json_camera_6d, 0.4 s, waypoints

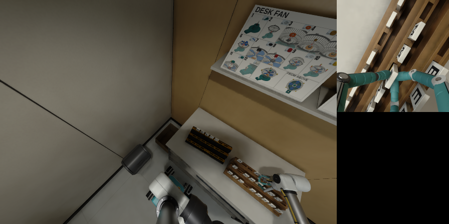R 694 543 850, 0 55 83, 67 -62 41, 3, tips 0 -10 198, 4 6 197, -4 6 197. Base. Camera 1127, -1 -56 -83
{"arm": {"position": [0.694, 0.543, 0.850], "rotation": [-0.745, -0.555, 0.371, 0.667, -0.620, 0.413], "gripper": 0.003, "thumb": [0.000, -0.010, 0.198], "index": [0.004, 0.006, 0.197], "middle": [-0.004, 0.006, 0.197]}, "base": [0.000, 0.000, 0.000]}

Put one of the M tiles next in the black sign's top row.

{"arm": {"position": [0.666, 0.467, 0.814], "rotation": [-0.751, -0.548, 0.367, 0.660, -0.626, 0.415], "gripper": 0.037, "thumb": [0.000, 0.019, 0.185], "index": [-0.021, -0.019, 0.181], "middle": [0.020, -0.019, 0.181]}, "base": [0.000, 0.000, 0.000]}
